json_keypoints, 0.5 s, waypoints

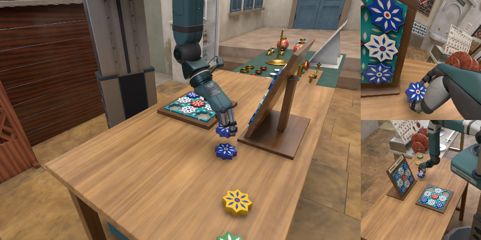R 547 103 66, 7 27 -96, 98 -19 2, 28, tips 15 17 124, 15 77 125, 7 44 67. Base. Camera 954 -259 392, -77 41 -49, 48 87 -4
{"arm": {"points": [538.3, 70.6, 181.4, 523.2, 107.7, 65.7, 570.7, 98.3, 66.6], "thumb": [14.6, 16.9, 124.0], "index": [14.7, 76.9, 125.1], "middle": [6.6, 43.8, 67.0]}, "base": [0.0, 0.0, 0.000]}

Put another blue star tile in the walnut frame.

{"arm": {"points": [430.8, 96.7, 181.6, 417.5, 126.0, 64.8, 451.1, 124.5, 65.4], "thumb": [15.3, 21.7, 123.4], "index": [15.3, 72.0, 124.4], "middle": [6.6, 43.9, 66.9]}, "base": [0.1, 0.0, 0.000]}
